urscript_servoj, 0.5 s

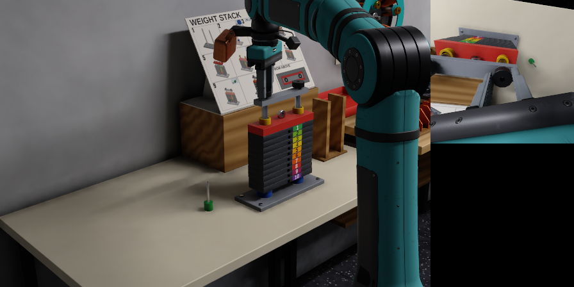R joints 22 2 88 0 89 -46, 638 -231 304, 0 -1 -100, -40 91 -1, 33. Camera -451 761 719, 75 -57 -35, -61 -79 -3
servoj([0.3788, 0.0398, 1.5439, -0.0043, 1.5505, -0.7946])
rq_move(179)

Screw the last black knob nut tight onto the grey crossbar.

servoj([0.3786, 0.0393, 1.5454, -0.0037, 1.5520, 0.4366])
rq_move(255)
